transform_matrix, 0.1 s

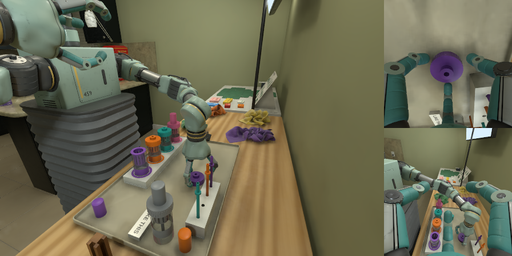R 399 -226 474, 0 100 0, 92 0 -40, 71, tips 0 -44 146, 37 22 146, -38 22 146. L 558 -54 27, 0 0 -100, 93 36 0, 72, tips 0 44 146, 38 -22 146, -38 -22 147. Base. Camera 739 -537 431, -35 85 -39, 93 37 -2
right matrix: 0.399 0.917 0.003 0.399 -0.003 -0.002 1.000 -0.226 0.917 -0.399 0.002 0.474; gripper: 0.071; thumb: 0.000 -0.044 0.146; index: 0.037 0.022 0.146; middle: -0.038 0.022 0.146
left matrix: -0.359 0.933 0.000 0.558 0.933 0.359 0.001 -0.054 0.001 0.000 -1.000 0.027; gripper: 0.072; thumb: 0.000 0.044 0.146; index: 0.038 -0.022 0.146; middle: -0.038 -0.022 0.147
base: 0.000 0.000 0.000

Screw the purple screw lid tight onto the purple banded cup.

right matrix: 0.399 0.917 0.003 0.399 -0.003 -0.002 1.000 -0.226 0.917 -0.399 0.002 0.475; thumb: 0.000 -0.043 0.146; index: 0.038 0.022 0.146; middle: -0.037 0.022 0.146
left matrix: -0.359 0.933 0.001 0.557 0.933 0.359 0.001 -0.053 0.001 0.001 -1.000 0.022; gripper: 0.073; middle: -0.039 -0.022 0.147
